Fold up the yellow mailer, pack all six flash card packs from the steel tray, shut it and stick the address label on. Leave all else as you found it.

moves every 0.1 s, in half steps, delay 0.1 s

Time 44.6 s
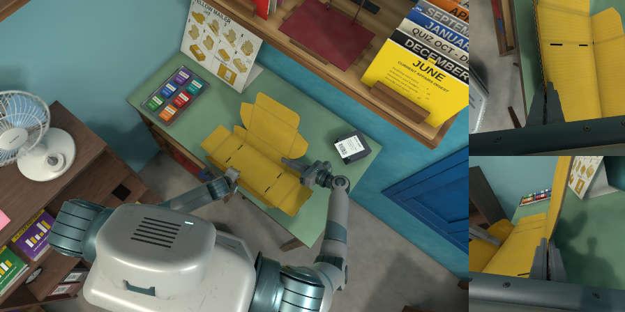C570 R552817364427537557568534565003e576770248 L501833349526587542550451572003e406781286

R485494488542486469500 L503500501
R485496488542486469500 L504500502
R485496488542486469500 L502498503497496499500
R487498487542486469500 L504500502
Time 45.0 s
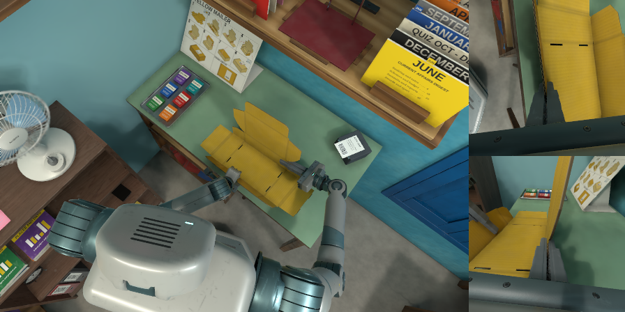C570 R550817363429537560567506574003e574771243 L502833349525587543549451572003e408781286

R487498487542486469500 L504498502
R488500489540486470500 L505500504498496497500
R488500489540486470500 L505500504498496497500
R489502490540486470500 L505500504498496497500
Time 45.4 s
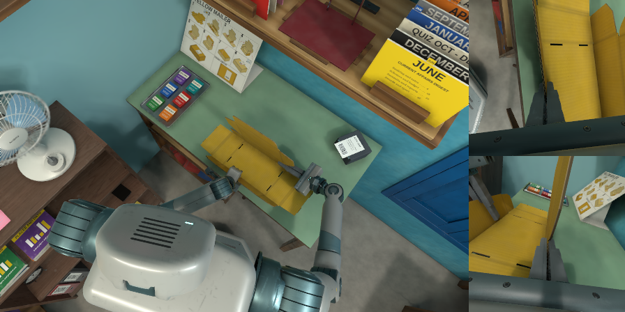C570 R549817361432537563560479577003e571773239 L503833350524587543549451572003e409781286

R490504488542486469500 L505498504496496498500
R492506491537486472500 L505498504
R499500498518490487500 L506498506496496500500
R505496508496496505500 L506498506494496502500
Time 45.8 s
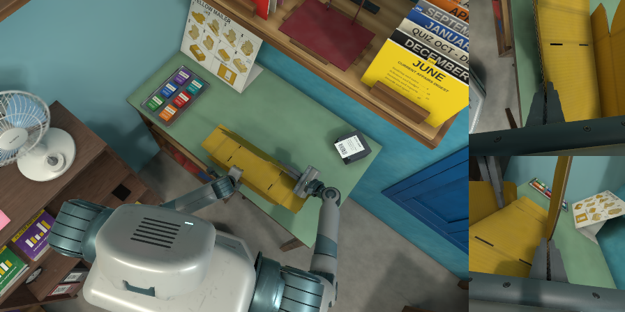C570 R548818360434535566550454574003e568774236 L504833350524587543548451573003e411781287

R511492517477500519500 L506498506492496503500
R513490520468504527500 L506500506492498503500
R514490522464504530500 L506500506492498505500
R514492522465504531500 L505500504492498505500
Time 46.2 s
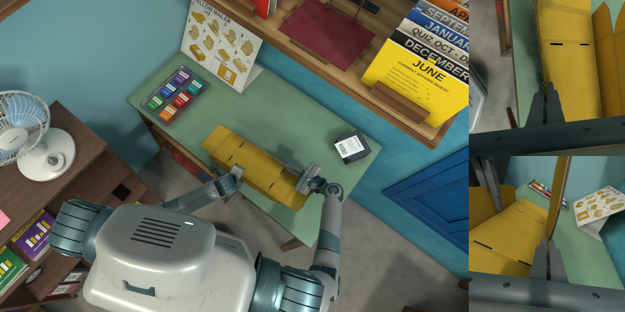C570 R549818363431536563554466577003e570773240 L505833351521589541548454575003e414781288

R517494523465504531500 L505500504492498505500
R517496523464506532500 L505502504492498505500
R517498523464506532500 L505502504492498505500
R516500521464506530500 L505502504492498505500
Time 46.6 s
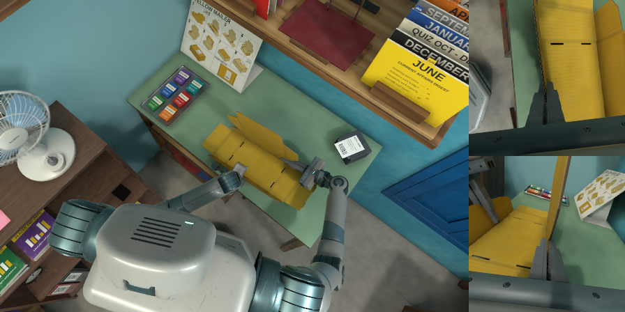C570 R552817367427536559560491580003e574771248 L506833352518591538549458576003e417780290

R516502521464506530500 L504502502493498504500
R516502521464506530500 L504502502493498504500
R514502519464506530500 L504502502493498504500
R514502519464506530500 L504502502493498504500
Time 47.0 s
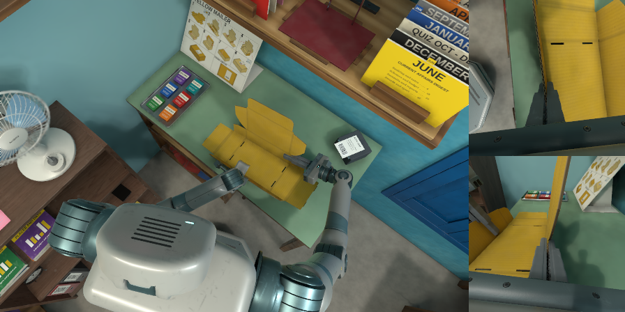C570 R555818370423535554562517577003e576768257 L507834353515592536550461578003e420780292

R514504519464506530500 L502500503493498504500
R513504518466506529527 L501500502493498504500
R509502514472506523500 L500500500492498503500
R505500508481504514500 L501500497
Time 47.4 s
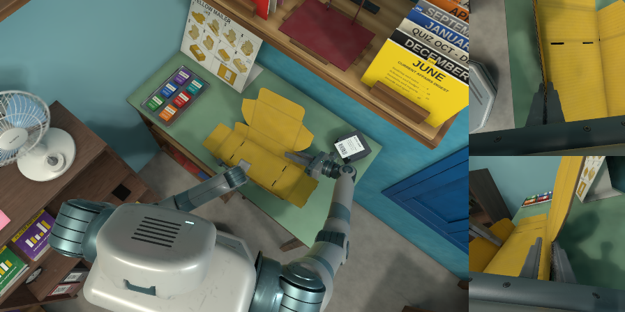C570 R558819373420532550560540569030e578764267 L508834354512593534550465579003e423779294

hold
hold
R497498499498500501500
hold
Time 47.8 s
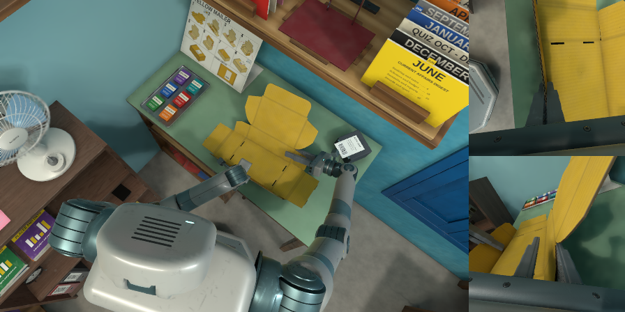C570 R559820374419532549558548566030e578763271 L508834354512594533550466579003e424779294

hold
hold
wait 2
L496500498
hold
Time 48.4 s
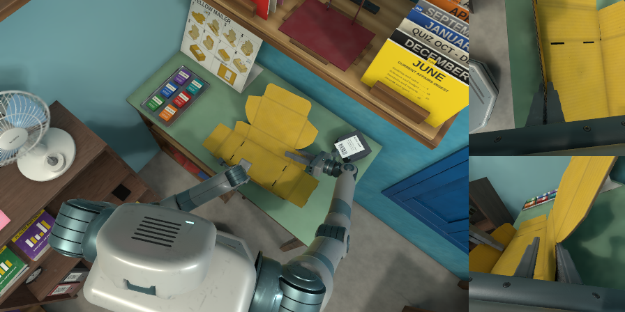C570 R558820374419531549558548566030e578762272 L508834353512594533550466579003e424779294

hold
R515510486491492494500 L498506497499498503500
R532522475480484487500 L498512497503498508500
R544532465474478481500 L500518496505498508500
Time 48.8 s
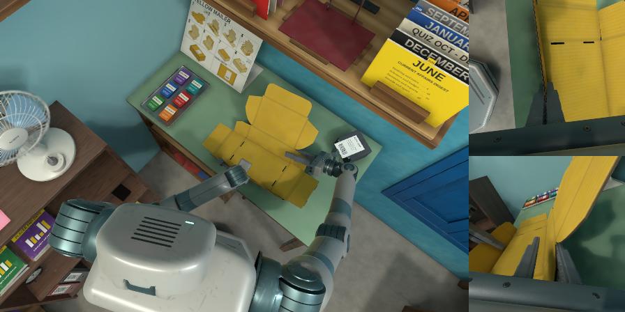C570 R559821373418533547558549566030e578762272 L508834353511594533551466579003e424779294

R548536460472474478500 L502520496506500510500
R547538459477474474500 L501520497505500508500
R543536459483474468500 L501518497504500510500
R537538458491476463500 L500518496503500508500
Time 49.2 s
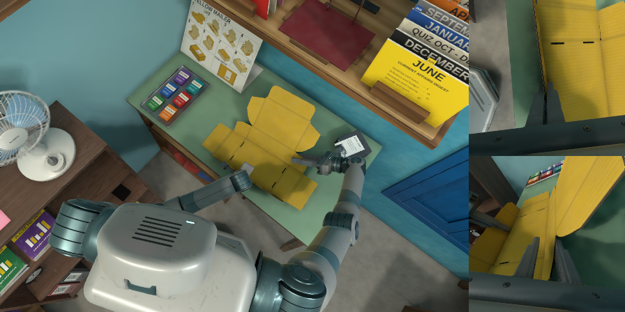C570 R567827368418548531555551566030e584755281 L508838353506592538553465578003e426779294

R533540458499478461500 L500516496503498508500
R531540459502478458500 L500518496504498507500
R529538463504480462500 L501516497504498507500
R525528468502484470500 L499512498
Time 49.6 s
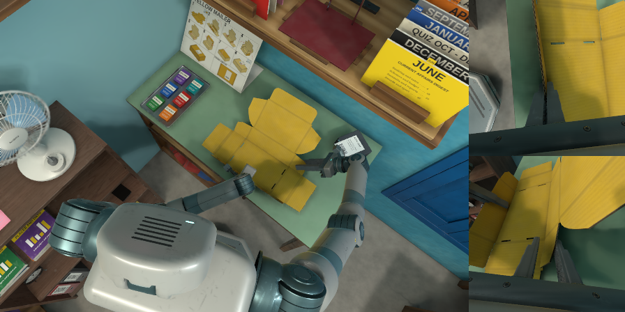C570 R572833362427565520556541572030e587753279 L509840353501591541554465576003e429779293

R519514474503490482500
R502496473507496489500e523508446 L497506499498500501500
R483482466514498489500e527518407
R464470459521500484500
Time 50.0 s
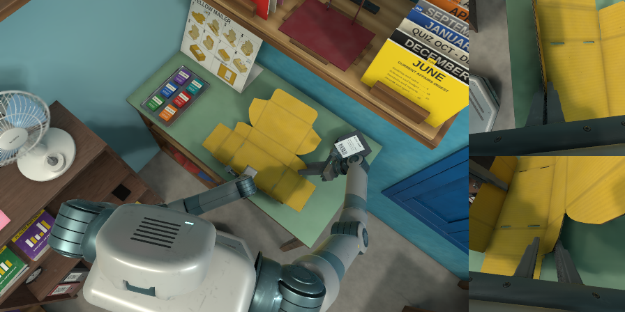C570 R575836357434573518556533576030e589754274 L509841353500591542555465576003e430779293

R446464459526500481500
R430462468530500481500
R420466486530500481500
R418472509529500482500
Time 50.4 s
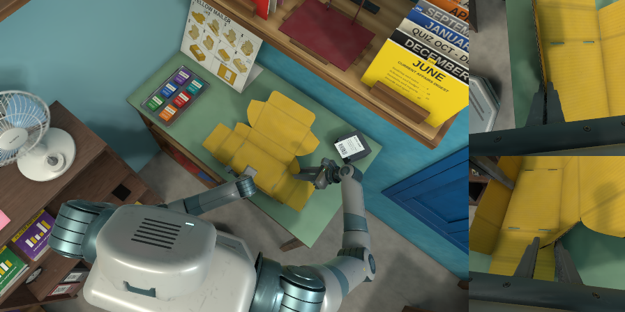C570 R567831352442576528559516579030e593758254 L509841353500591542555465576003e430779293

R424482536522500486500
R435494558516500492500
R446506572
R461516577506500498500
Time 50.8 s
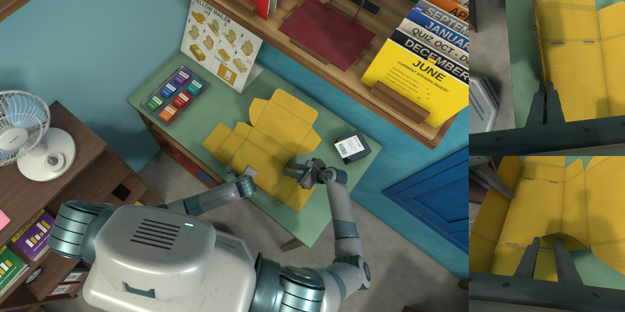C570 R556829357448577537560502580030e590761248 L509841353500591542555465576003e430779293

R472524572
R484526557
R490518537
R504500502
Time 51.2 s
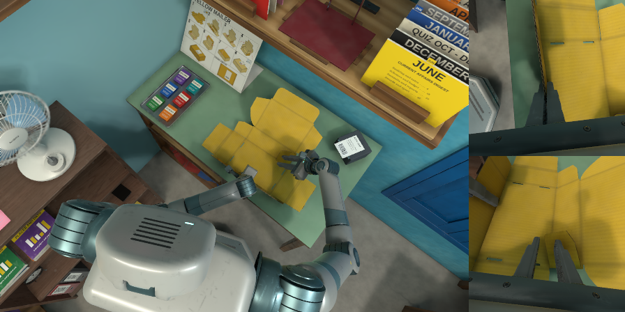C570 R552833368448576538560501580030e584763258 L509841353499591543555465576003e430779293

R523470457
R546454424498500501500
R569458411493500504500
R566466409495500503521
